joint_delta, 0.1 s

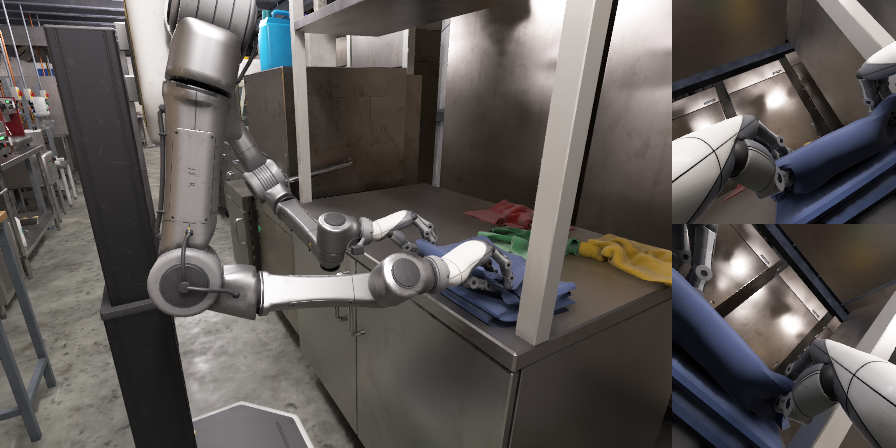R joints -19 6 6 99 -33 6 33, 513 -409 933, 74 -17 -65, 66 4 75, 2, tips 17 39 135, 25 57 137, 2 57 137, -11 51 132. L joints 26 0 -82 69 -68 -63 116, 513 -212 932, 69 -31 -65, -66 9 -75, 1, tips 17 -42 134, 31 -57 136, 8 -61 137, -12 -54 132. Torso joints 903. Base. Camera -52 -858 1280, 42 85 -32, 89 -45 -2

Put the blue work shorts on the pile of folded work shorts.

R498483512496500525487498t505537483i494476489m503486493r500501500 L499506493500484496509499t505464482i490517491m498515493r500503499 B500500500
